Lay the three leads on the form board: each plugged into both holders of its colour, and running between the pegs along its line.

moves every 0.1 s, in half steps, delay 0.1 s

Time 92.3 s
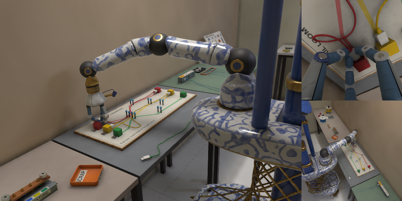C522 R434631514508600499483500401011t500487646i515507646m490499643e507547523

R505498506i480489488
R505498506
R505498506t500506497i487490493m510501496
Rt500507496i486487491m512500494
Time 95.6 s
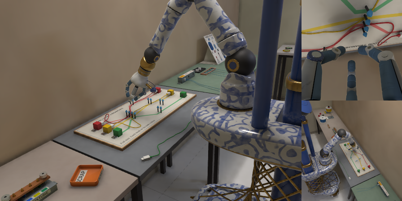C522 R470616545453587516416461462031t500477646i520511647m479512646e542495515

R520490517501516508500
R521494519501516508500
R539496528499528512500
R568496538494544515500
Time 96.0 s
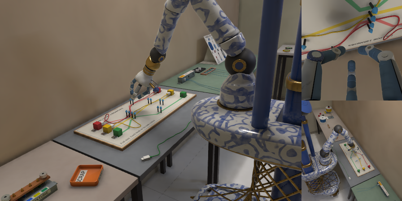C522 R475614549450583522414455474031t500477646i520511647m479512646e538493504

R592496547492556519500
R603498548489562516500
R608500544485562511500
R612502539481562506500
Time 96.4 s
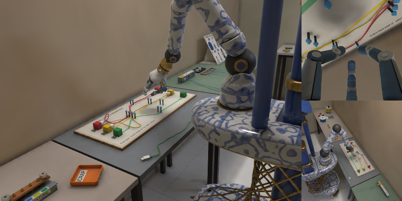C522 R496614559453580536418445514031t500477646i520511647m479512646e541491502

R612506535479560502500
R615508532475558497500
R611508526473554496500
R602508522475548494500
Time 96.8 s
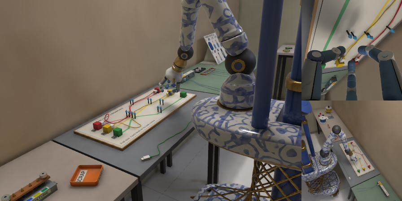C522 R519615566468587538433451555031t500477646i520511647m479512646e551487508

R591510517476540493500
R577508515479534492500
R565506512482528495500
R558506511483524496500
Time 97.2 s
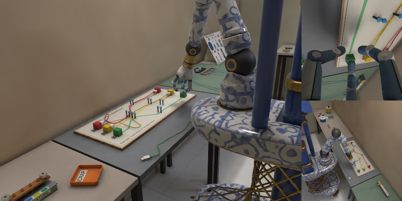C522 R536617569481593531448464577031t500477646i520511647m479512646e567486517

R558506511483524496500
R574508513479532495500
R598512517471542492500e576516534
R614514519467550491500e571522535
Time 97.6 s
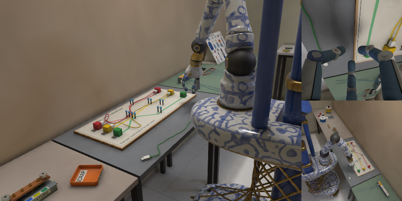C522 R552619572491598520466479592031t500477646i520511647m479512646e583488525

R612516518469550493500
R596528516475550494500
R575544516482548495500
R547550513489540495500
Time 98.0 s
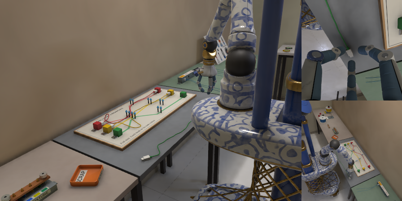C522 R572625575499600502501498600031t500477646i520511647m479512646e593494533

R526544508497528498500
R512528504501516498500
hold
hold
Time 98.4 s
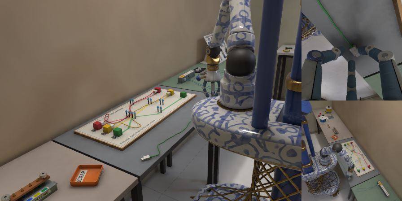C522 R576631576500600500515500599031t500477646i520511647m479512646e593498538

R500498500500500500500
hold
R500500500
R500508500500498500500
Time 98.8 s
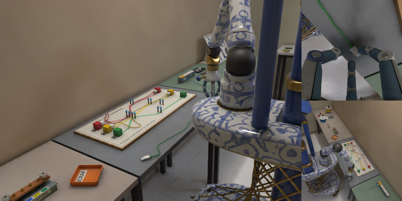C522 R576631576500600500515500599031t500477646i520511647m479512646e593498538

R500520503500496500500
R500524503500496500500
R502520501
R502516501
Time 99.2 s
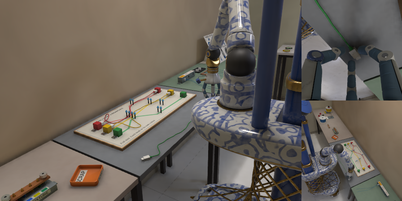C522 R576635576500600500513500599031t500477646i520511647m479512646e592500542

R499516502
R500512500
hold
Rt500503500i497499500m503499500
